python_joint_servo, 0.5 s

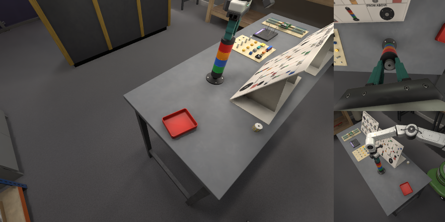R joints 62 100 -113 41 -66 84 137, 845 -418 240, 0 0 -100, -31 95 0, 33. Torso joints 454. Base. Head -36 54. Camera 501 152 545, 48 -34 -81, -59 -81 0
arm.servo_j([1.080, 1.748, -1.966, 0.708, -1.154, 1.461, 2.396])
arm.gripper.move(0.033)
torso.move(0.454)
base.move(0.000, 0.000, 0.000)
head.move(-0.627, 0.943)

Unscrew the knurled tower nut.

arm.servo_j([1.082, 1.746, -1.956, 0.710, -1.164, 1.464, 2.291])
arm.gripper.move(0.020)
head.move(-0.626, 0.943)
